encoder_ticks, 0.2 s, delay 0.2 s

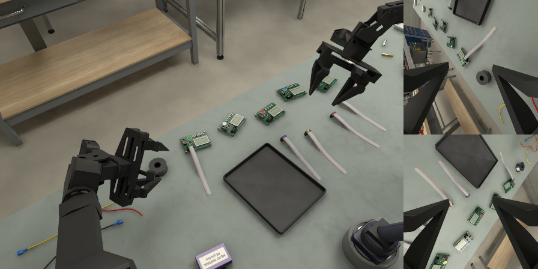R joints 48 -4 109 23 51 75, 289 -119 177, 6 52 -86, 60 67 44, 65. L joints 8 -7 128 54 55 3, 372 292 140, 17 -69 -70, -38 61 -70, 66. Camera 1 397 700, 54 -32 -78, -56 -83 -5
2600,2005,3291,2309,2623,2906,65,2134,1964,3499,2668,2673,2085,66

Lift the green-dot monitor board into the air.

2637,2040,3207,2188,2690,2862,28,2180,2072,3423,2671,2673,1760,66
